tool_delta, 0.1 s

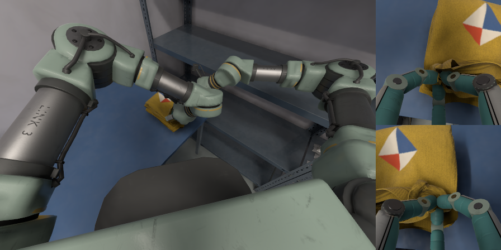R 12 453 482, -57 76 30, 80 45 39, 2, tips 0 -10 144, 8 2 142, -8 3 142. L -62 454 369, -49 77 42, 5 -45 89, 2, tips 0 11 143, 8 -3 142, -8 -4 142. Base. Head -12 54. Camera 551, 0 82 58, 100 0 0

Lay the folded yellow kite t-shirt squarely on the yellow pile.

R497504505500500500509t500517490i479491485m523489484 L497497505500500500507t500483490i479511485m521511485 B500500500 E499500
